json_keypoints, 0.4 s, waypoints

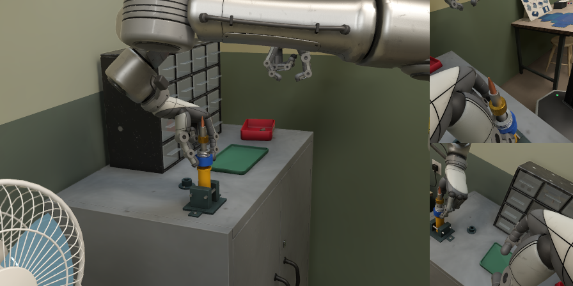R 493 -94 1139, -9 22 -97, 93 37 0, 16, tips 16 28 122, 18 74 124, 7 47 80, -11 43 71. L 554 170 1011, -38 7 -92, 19 98 0, 19, tips 15 -26 134, 17 -74 135, 7 -49 67, -11 -47 60. Base. Camera -66 1000 1364, 55 -78 -30, -82 -57 -2
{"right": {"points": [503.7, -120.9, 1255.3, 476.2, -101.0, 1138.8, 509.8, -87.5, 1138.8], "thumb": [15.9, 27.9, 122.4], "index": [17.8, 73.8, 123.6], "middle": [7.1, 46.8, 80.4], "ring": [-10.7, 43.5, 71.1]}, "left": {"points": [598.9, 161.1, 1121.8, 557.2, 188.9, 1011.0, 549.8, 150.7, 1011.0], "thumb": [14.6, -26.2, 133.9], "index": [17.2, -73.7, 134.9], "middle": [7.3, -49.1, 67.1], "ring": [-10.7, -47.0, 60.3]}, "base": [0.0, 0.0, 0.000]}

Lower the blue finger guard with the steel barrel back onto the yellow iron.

{"right": {"points": [503.8, -122.0, 1255.3, 476.2, -101.8, 1138.8, 509.8, -88.4, 1138.8], "thumb": [15.7, 27.9, 122.3], "index": [17.4, 73.0, 123.6], "middle": [7.1, 46.8, 79.7], "ring": [-10.7, 43.5, 71.2]}, "left": {"points": [572.6, 126.9, 1120.0, 563.0, 173.6, 1009.2, 541.1, 163.3, 1009.5], "thumb": [12.6, -49.1, 127.0], "index": [19.4, -50.8, 128.0], "middle": [7.3, -48.7, 67.5], "ring": [-10.7, -46.3, 60.6]}}
